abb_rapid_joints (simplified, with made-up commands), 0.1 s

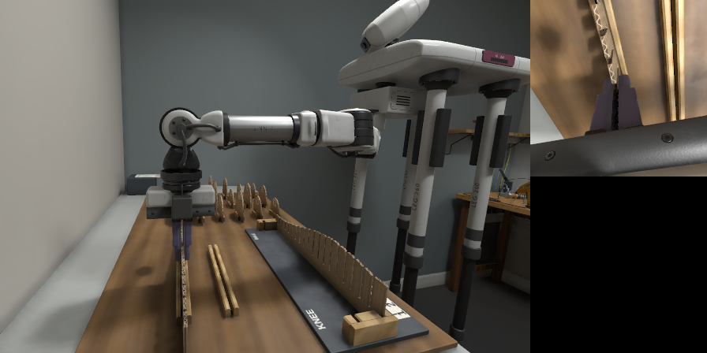R joints -54 95 97 55 82 88 90, 837 305 66, -1 0 -100, -100 0 1, 3. Torso joints 615. Base. Camera 842 786 286, -31 -94 -16, -95 30 5
MoveAbsJ [-54.0,95.1,97.3,54.7,81.9,87.6,89.9], v10, fine, tool0;
g_MoveTo 3.1;
Set_torso [614.9];
Set_base [0.0,0.0,0.0];

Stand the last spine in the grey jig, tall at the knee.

MoveAbsJ [-54.2,96.7,96.5,54.8,81.1,89.1,89.9], v80, fine, tool0;
g_MoveTo 0.0;
Set_base [-0.2,0.2,0.0];
